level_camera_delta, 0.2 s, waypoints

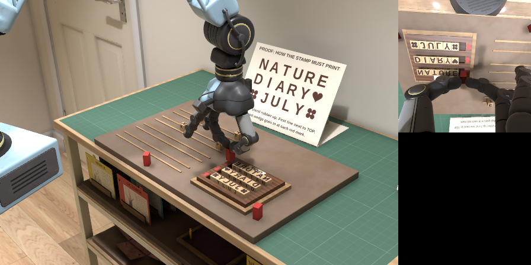R 40 609 1105, -2 100 2, -65 -3 76, 7, tips 0 -19 158, 30 113 166, 0 11 160, -30 112 166. Camera 695, -2 46 89, 100 5 0

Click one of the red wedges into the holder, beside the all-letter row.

R501500499500500500496t500501499i500500500m500498499r500500500
